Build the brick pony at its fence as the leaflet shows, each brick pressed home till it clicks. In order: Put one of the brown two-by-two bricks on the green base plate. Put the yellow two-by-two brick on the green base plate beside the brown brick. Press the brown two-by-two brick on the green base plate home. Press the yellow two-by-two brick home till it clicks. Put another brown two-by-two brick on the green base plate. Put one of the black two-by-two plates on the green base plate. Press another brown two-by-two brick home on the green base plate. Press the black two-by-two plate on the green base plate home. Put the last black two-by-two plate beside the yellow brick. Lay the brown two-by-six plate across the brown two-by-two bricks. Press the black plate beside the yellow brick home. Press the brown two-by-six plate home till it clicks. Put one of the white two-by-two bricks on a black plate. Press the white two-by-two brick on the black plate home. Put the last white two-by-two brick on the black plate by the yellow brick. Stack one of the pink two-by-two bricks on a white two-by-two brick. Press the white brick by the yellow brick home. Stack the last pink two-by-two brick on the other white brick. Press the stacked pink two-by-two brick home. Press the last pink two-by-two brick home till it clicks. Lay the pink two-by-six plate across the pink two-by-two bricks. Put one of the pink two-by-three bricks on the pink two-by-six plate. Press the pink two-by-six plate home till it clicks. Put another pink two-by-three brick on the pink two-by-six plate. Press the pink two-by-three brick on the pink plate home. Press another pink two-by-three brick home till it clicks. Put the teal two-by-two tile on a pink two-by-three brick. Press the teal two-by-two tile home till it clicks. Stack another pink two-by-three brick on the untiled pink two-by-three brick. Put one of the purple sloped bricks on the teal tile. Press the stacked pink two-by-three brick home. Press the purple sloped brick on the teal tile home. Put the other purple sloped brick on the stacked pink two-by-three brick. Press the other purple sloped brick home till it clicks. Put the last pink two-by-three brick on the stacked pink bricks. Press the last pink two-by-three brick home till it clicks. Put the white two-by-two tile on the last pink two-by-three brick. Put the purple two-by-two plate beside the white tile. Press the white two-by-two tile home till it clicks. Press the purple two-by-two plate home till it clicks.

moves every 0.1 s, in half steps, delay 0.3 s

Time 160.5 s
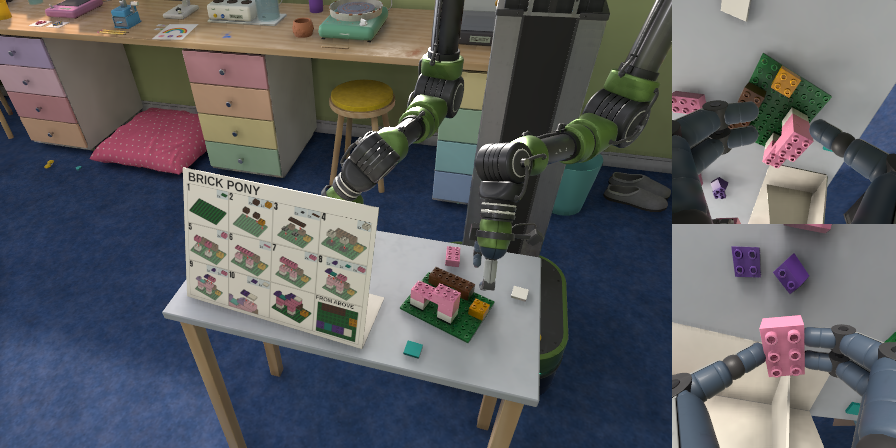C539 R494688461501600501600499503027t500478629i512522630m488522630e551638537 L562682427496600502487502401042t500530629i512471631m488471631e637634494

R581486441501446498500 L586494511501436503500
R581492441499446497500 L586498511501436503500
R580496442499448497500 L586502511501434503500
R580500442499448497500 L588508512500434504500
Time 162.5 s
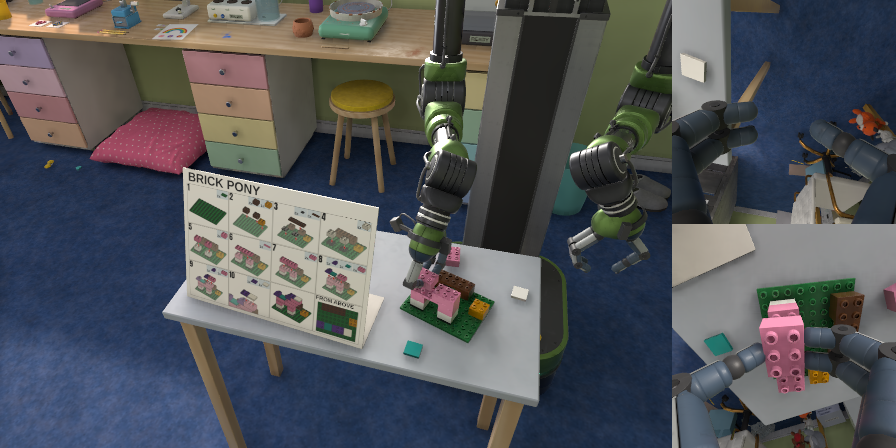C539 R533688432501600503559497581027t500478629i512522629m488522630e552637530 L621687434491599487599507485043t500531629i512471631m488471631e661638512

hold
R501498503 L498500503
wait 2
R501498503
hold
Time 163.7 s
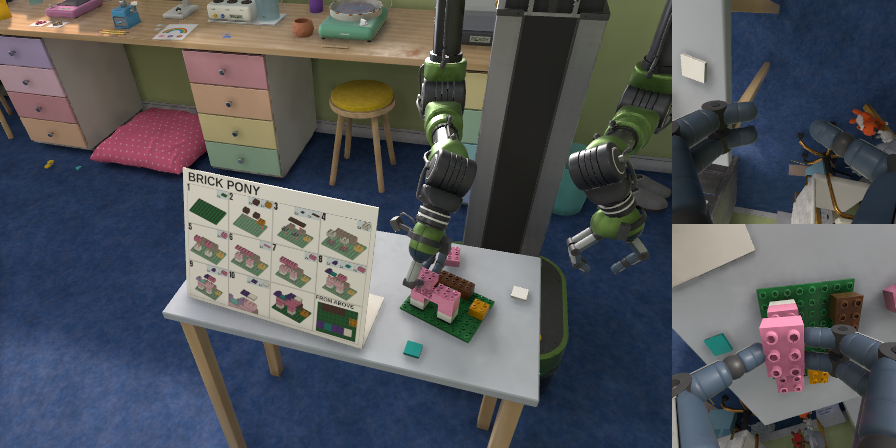C539 R533688432501600502559497581027t500478629i512522629m488522630e552637531 L620687434491599487599507485043t500531629i512471631m488471631e661638512

R502516501
R502514501
R502510501
R502508501
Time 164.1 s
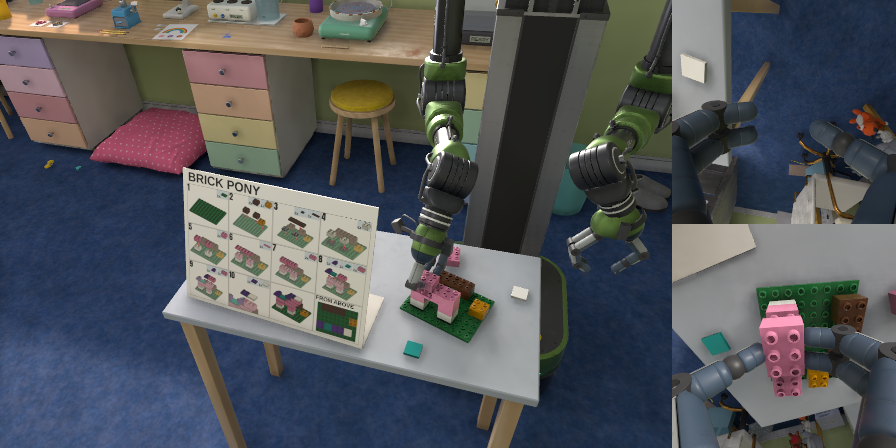C539 R534690432500600501557500582027t500478629i512522629m488522630e553637532 L621687434491599487599507485043t500531629i512471631m488471631e661638512

R502506501
R501508503
R499510502
R499512502
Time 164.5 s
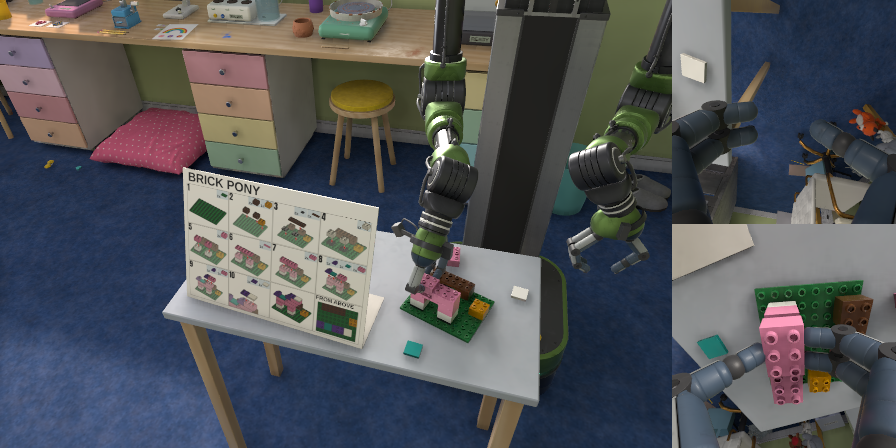C539 R534692432499600501557500582027t500478629i512522629m488522630e553637532 L620687434491599487599507485043t500531629i512471631m488471631e661638512

R499512502
R501510503
hold
hold
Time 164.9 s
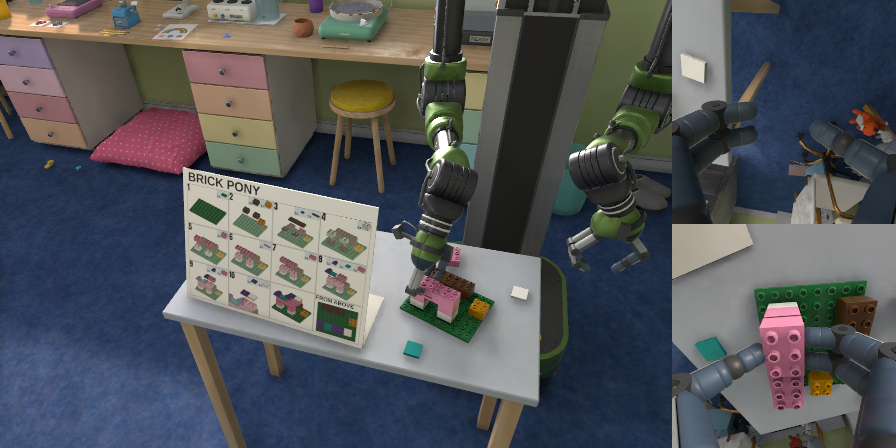C539 R534694432499600501557500582027t500478629i512522629m488521629e553637532 L621687434491599487599507485043t500531629i512471631m488471631e661638512

R501504503500500500500t500503500i500498500m500498500 L495500504493492505500
R501500503t500500501i500500501m500499500 L488498512486482513500
R501498503t500498500i500501500m500501500 L482500519479468525500
R501496503t500497499i500503500m500503500 L477500524475458534500
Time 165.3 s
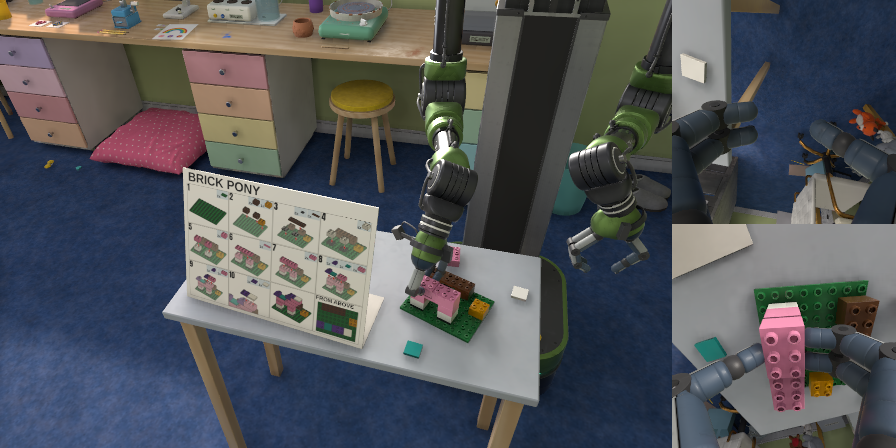C539 R534694432499600501557500582027t500478629i512522629m488522629e553637532 L621687434491599487599507485043t500531629i512471631m488471631e661638512

R501484503 L476500525479450541500
R501470503t500501500i500501501m500500501 L479500525485446545500
R499464502t500504500i500498501m500498501 L480500523492444546500
R500468500498502499500t500507498i500496500m500496500 L480500518497444545500
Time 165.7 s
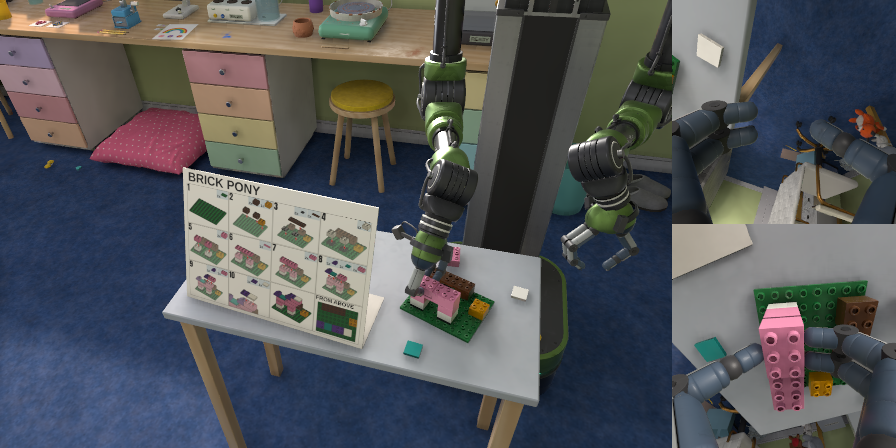C539 R534694432499600501557500582032t500475629i512524629m488524629e553637532 L617687437481594472598520502043t500531629i512471631m488471631e665637517

R498480499498504499500t500504501i500496501m500496501 L481500517503444543500
R497488501t500503502i500496501m500496501 L483500518506442541500
Rt500503502i500496501m500496501 L484500516513442538500
Rt500505500i500495500m500495500 L484498516516442537500
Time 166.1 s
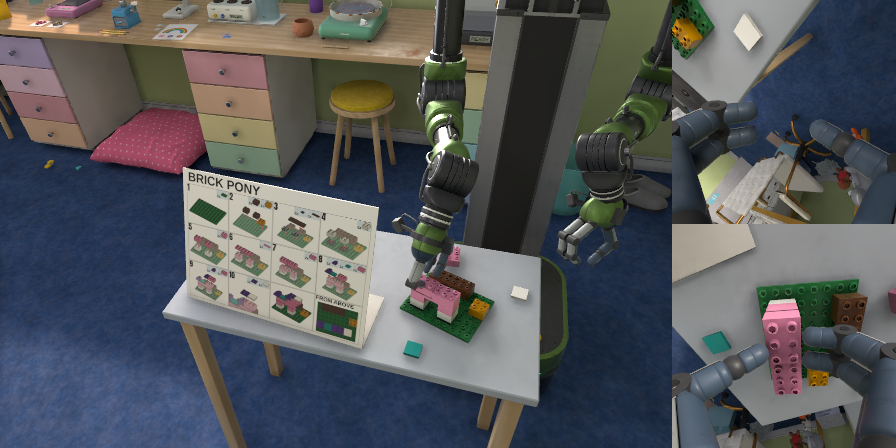C539 R534689432500600500558500582025t500480628i512522630m488522630e553637532 L613687440469586459584544530043t500531629i512471631m488471631e670636523

Rt500505500i500495500m500495500 L483498513519444534500
Rt500505500i500495500m500495500 L483498513521444531500
R502500501t500505500i500495500m500495500 L483498513525444529500
Rt500505500i500495500m500495500 L483498513529444526500
